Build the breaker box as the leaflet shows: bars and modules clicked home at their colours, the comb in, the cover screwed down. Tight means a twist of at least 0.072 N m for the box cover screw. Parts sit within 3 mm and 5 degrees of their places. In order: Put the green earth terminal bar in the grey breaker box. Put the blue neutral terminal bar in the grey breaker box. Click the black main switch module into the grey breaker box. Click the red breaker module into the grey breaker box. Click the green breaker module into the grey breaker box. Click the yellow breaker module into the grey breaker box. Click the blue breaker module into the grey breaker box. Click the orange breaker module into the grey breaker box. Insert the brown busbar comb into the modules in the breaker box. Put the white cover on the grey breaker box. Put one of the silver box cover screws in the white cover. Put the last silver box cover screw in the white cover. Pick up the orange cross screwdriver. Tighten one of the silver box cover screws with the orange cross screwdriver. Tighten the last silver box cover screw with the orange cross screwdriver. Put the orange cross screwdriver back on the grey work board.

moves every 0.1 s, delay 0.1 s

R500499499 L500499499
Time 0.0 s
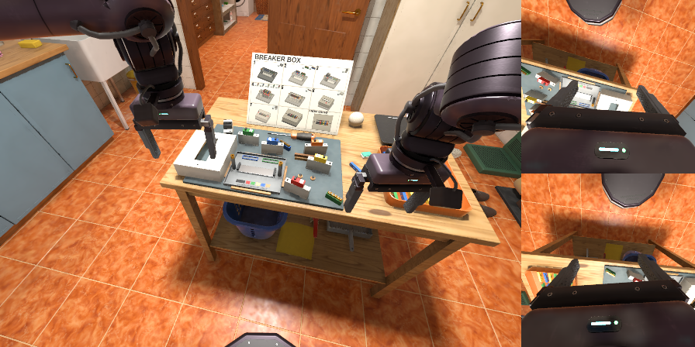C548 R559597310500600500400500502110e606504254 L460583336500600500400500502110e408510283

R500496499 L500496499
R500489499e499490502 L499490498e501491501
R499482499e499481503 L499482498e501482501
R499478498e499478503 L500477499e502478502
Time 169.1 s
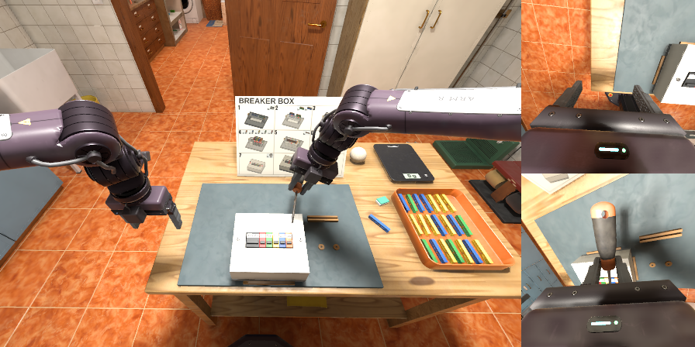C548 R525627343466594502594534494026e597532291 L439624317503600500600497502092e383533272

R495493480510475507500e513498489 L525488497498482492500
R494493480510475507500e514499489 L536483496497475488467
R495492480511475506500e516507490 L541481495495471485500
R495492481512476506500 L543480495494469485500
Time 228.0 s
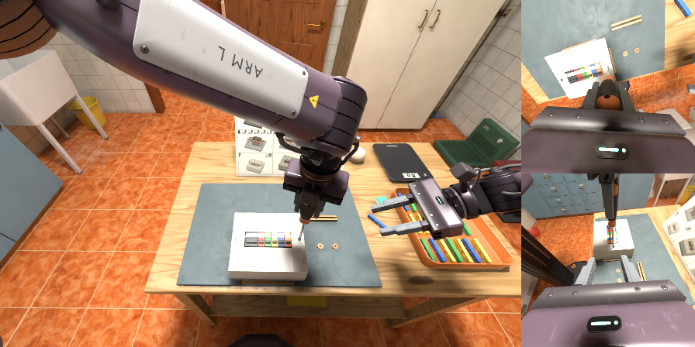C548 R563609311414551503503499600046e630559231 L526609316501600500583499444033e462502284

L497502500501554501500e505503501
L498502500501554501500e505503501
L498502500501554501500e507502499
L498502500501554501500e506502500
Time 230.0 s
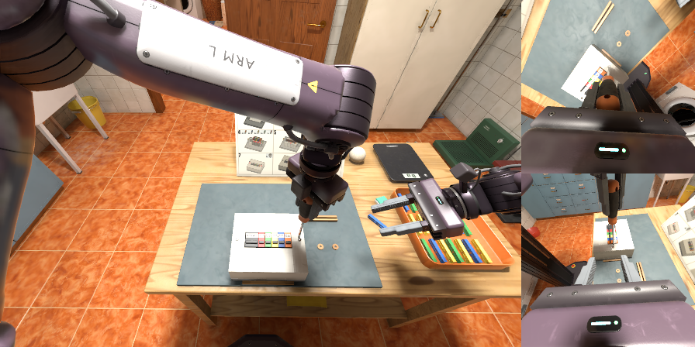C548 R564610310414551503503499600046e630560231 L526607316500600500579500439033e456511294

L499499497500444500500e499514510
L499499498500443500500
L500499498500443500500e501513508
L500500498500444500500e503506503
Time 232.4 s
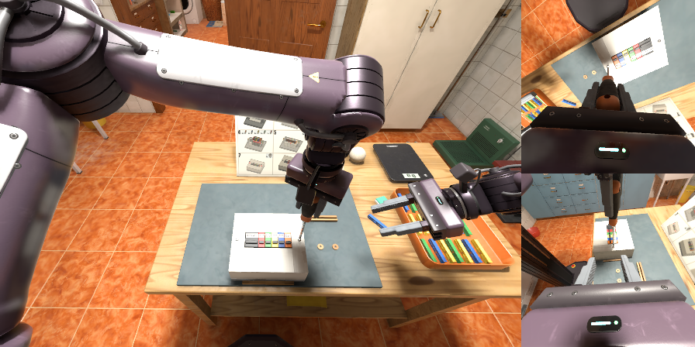C548 R564610310414551503503499600046e630560231 L527607316500600500416500554033e456521300

L500508498500502500500
L500506498500514499500
L499502498500528499500e502494496
L499502498500541499500
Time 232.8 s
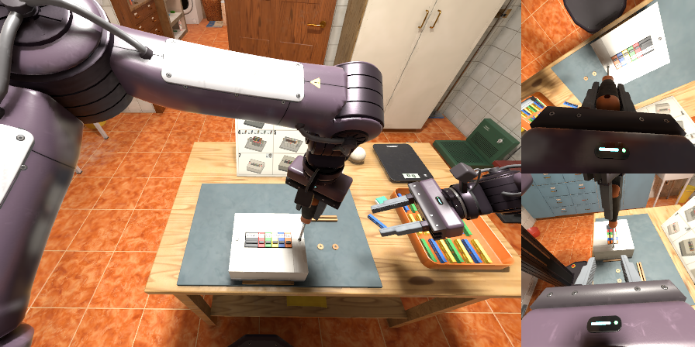C548 R564610310414551503503499600046e630560231 L527609316500600500425500566033e456520300

L499502497500550500500
L499502497500554500500e506487491
L499502497500555500500
L498502497499555500500e506487490
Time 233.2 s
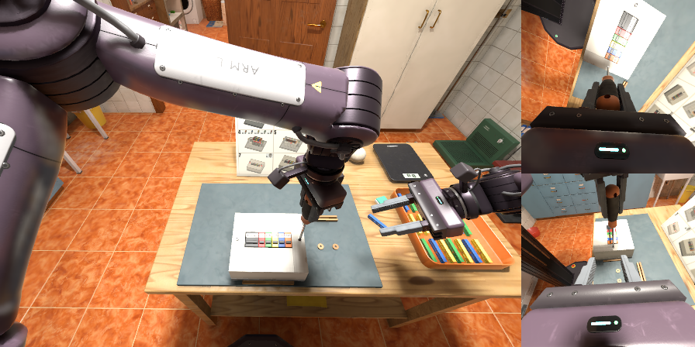C548 R564610310414551503503499600046e630560231 L527609316500600500490500599033e457514296

L498502497499555500500
L498502496500554500500
L497502496500554500500e507488487
L497502497499555500500e509487486
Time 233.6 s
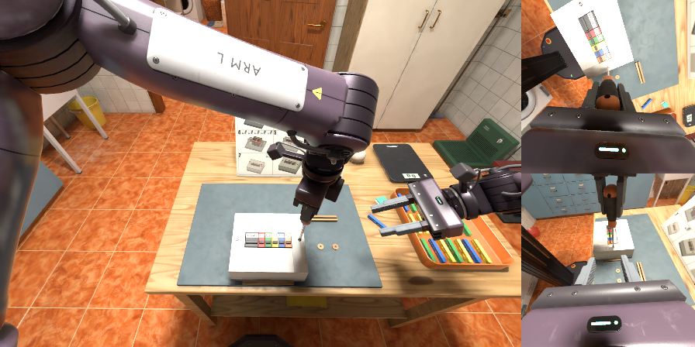C548 R564610310414551503503499600046e630560231 L527609316500600501566499575033e459508291

L497502498499555501500
L497502498500554501500
L497502498500554501500
L496502499500555501500
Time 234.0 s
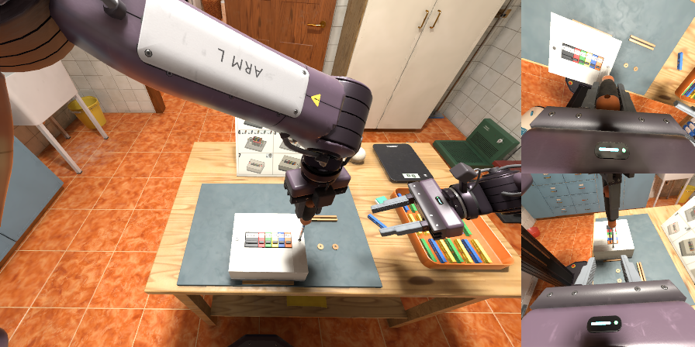C548 R564610310414551503503499600046e630560231 L526609316501600500600499492033e462503285

L496502499500555501500e506499496
L497502499500554501500e504502500
L497502500500554501500e504503501
L497502500500554501500e504503501
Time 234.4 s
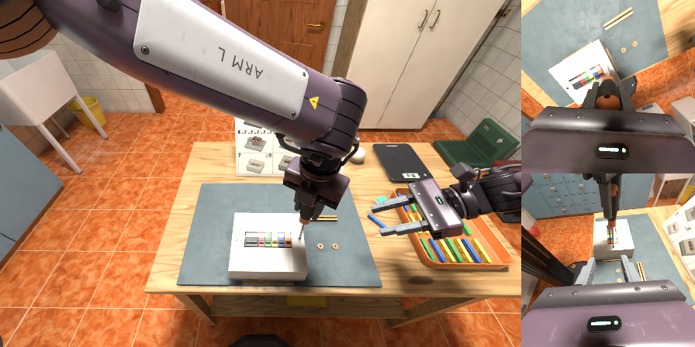C548 R563609311414551503503499600046e630560231 L526609316501600500570500428033e462502284

L497502500500554501500e504503502
L498502500501554501500e504503503
L498502500501554501500e504503502
L498502500501554500500e505502499
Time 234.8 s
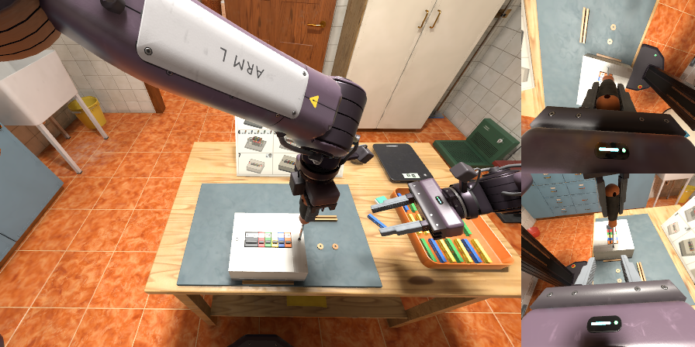C548 R563610311414551503503499600046e630560231 L526609316500600500485500401033e462502284

L498502501500551500500e505501499
L499502500501532501500
L499502499501511501500
hold
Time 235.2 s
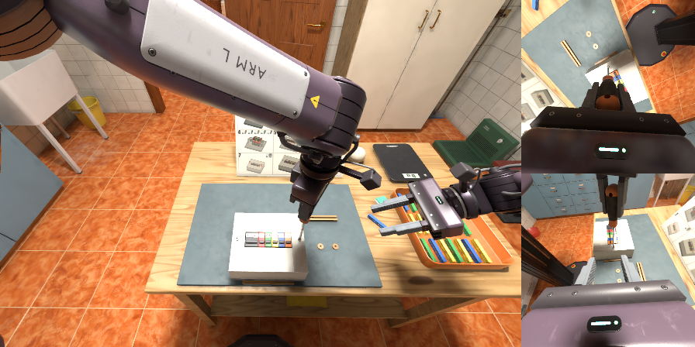C548 R564610311414551503503499600046e630560231 L526609317500600500440500420033e464502283

hold
L498497500
L498493500500496500500
L497494499501476500500
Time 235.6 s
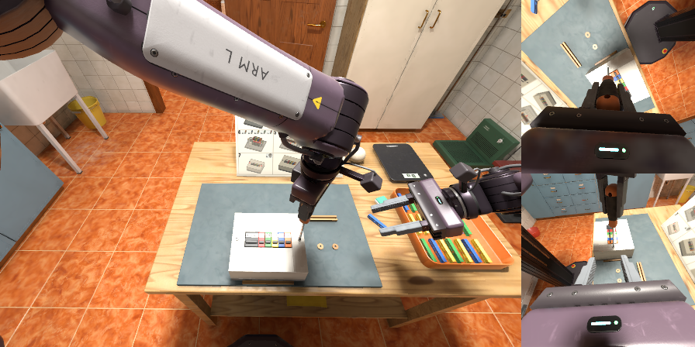C548 R563610310414551503503500600046e630560231 L526608317500600500441500419033e463501283

L498497498501455500500
L498499498500445500500
L498499498500443500500
L498499498500444500500
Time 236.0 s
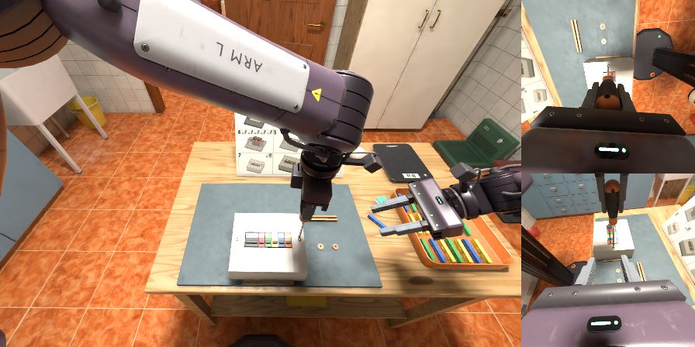C548 R564609310414551503503499600046e630560231 L526607316500600500505500400033e459506289

L499499497500444500500
L499499497500443500500
L499500497500444500500
L499500497500443500500
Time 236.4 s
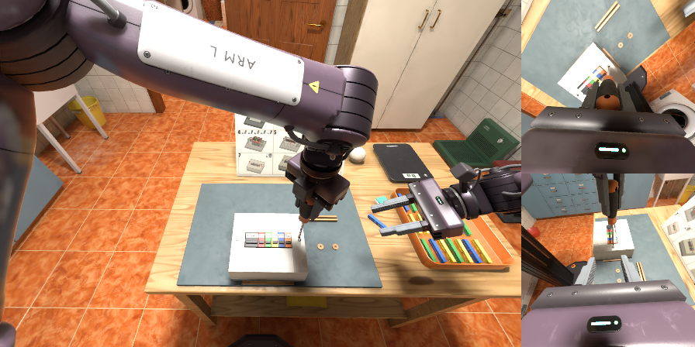C548 R564610310414551503503499600046e630560231 L526607316500600500585500447033e456513295

L499499498500443500500e499514509
L500499498500443500500
L500500498500444500500e502509505
L500500498500444500500e504503502
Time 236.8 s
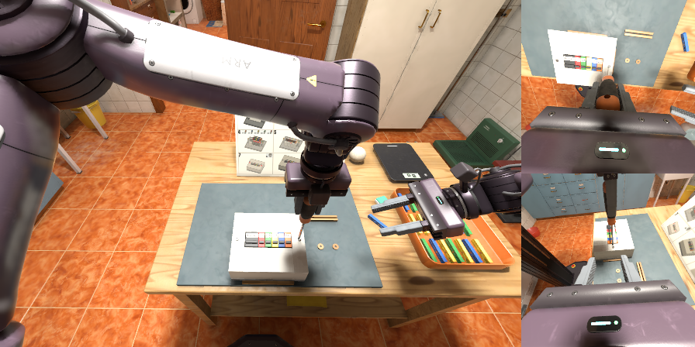C548 R564609310414551503503499600046e630560231 L526607315500600500595500531033e455518299

L501499499500444500500e504499499
L501499499500443500500e504500499
L500499499500443500500e503503501
L500499500500443500500e503502500
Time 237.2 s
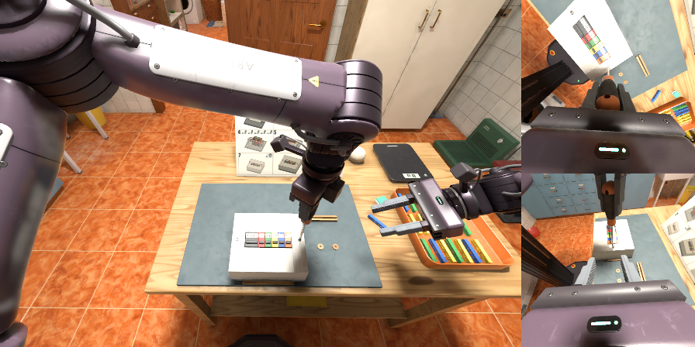C548 R564609310414551503503499600046e630560231 L527607315500600500537500593033e456518299

L500499500500443500500e503501500
L499499500500444500500e503500500
L499499500500444500500e503500500
L499499500500443500500e502503501
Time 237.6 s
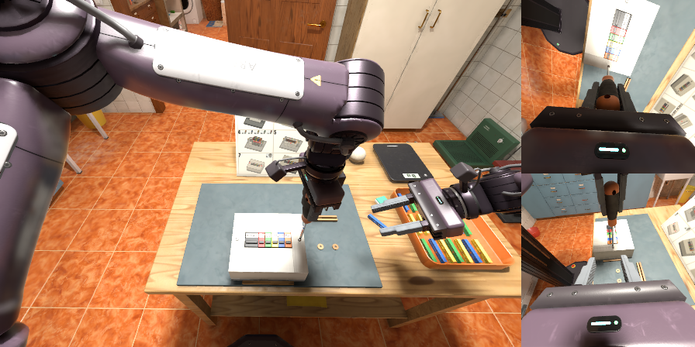C548 R564610310414551503503499600046e630560231 L527607316500600500463500593033e456518299

L499499499500447500500
L498499499500467500500
hold
L499499499500498499500
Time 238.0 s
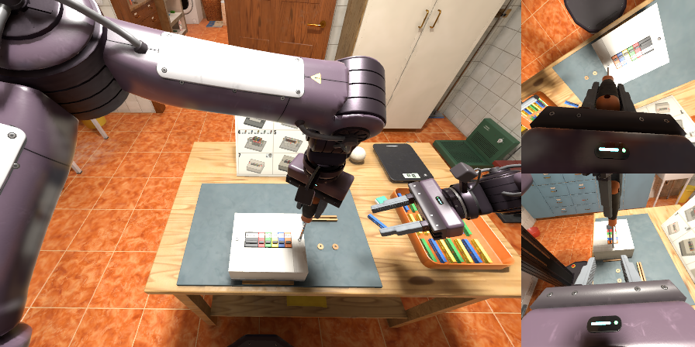C548 R564610310414551503503499600046e630560231 L527607316499600500416499555033e456521300

hold
hold
hold
hold
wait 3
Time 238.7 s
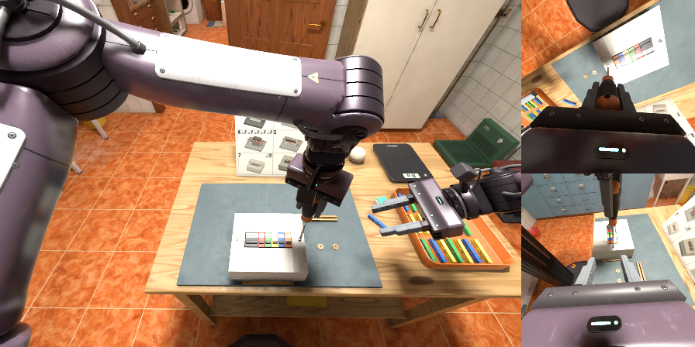C548 R564609310414551503503499600046e630560231 L527607316500600500416500554033e455521300

L498504499
L498508499500502500500e503501500
L498506499500514500500
L499503498500529500500
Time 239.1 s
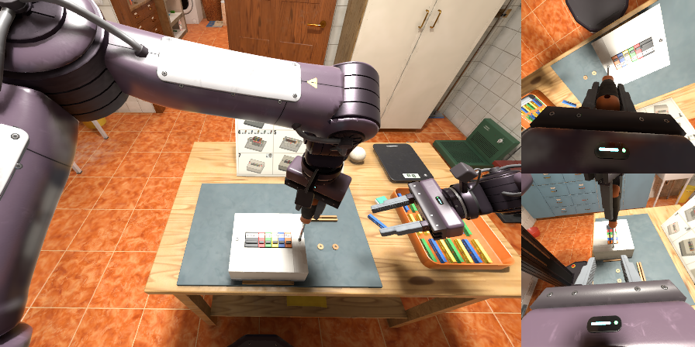C548 R564610310414551503503499600046e630560231 L527609316500600500425500566033e456520300

L499503498500542500500
L499503498500551500500e506489492
L498503498500554500500
L498502497501554500500e506487490
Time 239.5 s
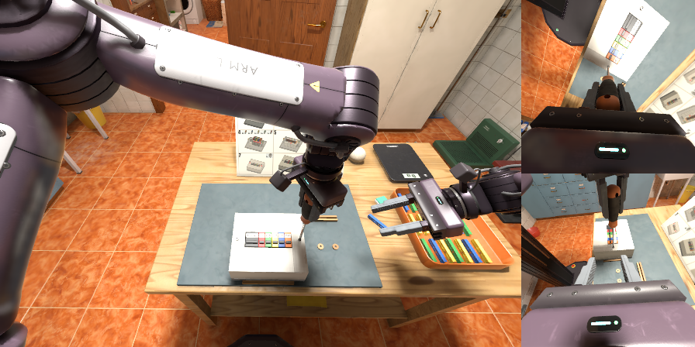C548 R564610310414551503503499600046e630560231 L527609316500600500480500598033e457515297

L498502497500554500500
L498502498500555500500e508487488
L498502498500555500500
L498502497501554500500
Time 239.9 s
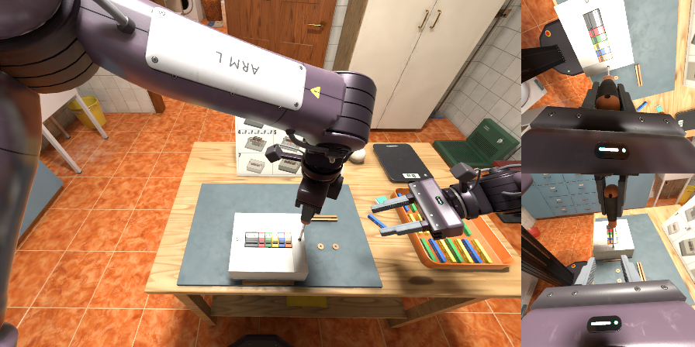C548 R564609310414551503503499600046e630560231 L527609316501600500566500575033e459509292

L498502498501554500500e510488487
L498502499500555501500
L498502499500555501500
L497502498500555500500
